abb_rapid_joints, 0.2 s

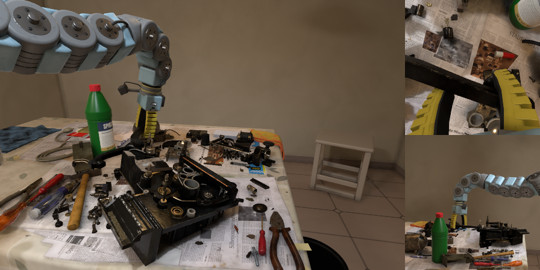R joints -15 17 29 9 47 -35 34, 690 -197 129, 5 24 -97, 85 50 17, 60. Torso joints 394. Base. Camera -91 -376 380, 95 -2 -32, -2 -100 0
MoveAbsJ [-15.0,16.8,29.0,9.4,47.4,-35.1,33.6], vmax, fine, tool0;
g_MoveTo 60.3;
Set_torso [393.6];
Set_base [0.0,0.0,0.0];

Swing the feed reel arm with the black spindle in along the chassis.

MoveAbsJ [-15.7,18.4,29.2,7.0,42.3,-33.9,38.6], vmax, fine, tool0;
g_MoveTo 50.9;
Set_base [-0.1,0.0,0.0];
